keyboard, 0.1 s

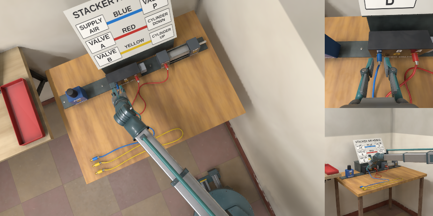R -223 1011 248, -30 71 64, 90 0 43, 27. Base. Camera 1090, 0 99 15, 100 0 0

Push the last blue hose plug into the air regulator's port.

> a2 r4 s13 q4 z3
